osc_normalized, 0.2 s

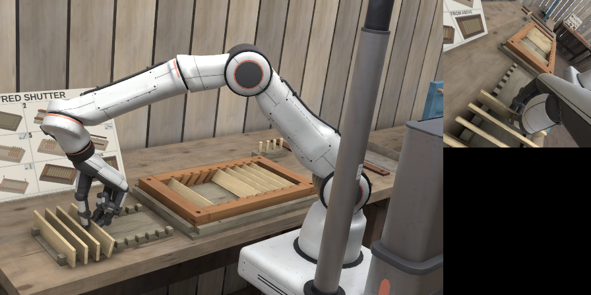R 463 427 51, 0 18 -98, -1 -98 -18, 4, tips 22 55 177, 33 80 178, 9 79 178, -14 57 89, -30 56 81. Base. Camera -679 1062 725, 70 -63 -33, -64 -76 11

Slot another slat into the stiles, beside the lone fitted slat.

[0.004, 0.001, 0.011, 0.000, 0.000, 0.000, 1.00, 0.000, 0.000, 0.000, 0.000, 0.000, 0.000, 0.000, 0.000, 0.000, 0.000, 0.000, -0.012, 0.000, 0.004, -0.011, 0.000, 0.000, 0.000]
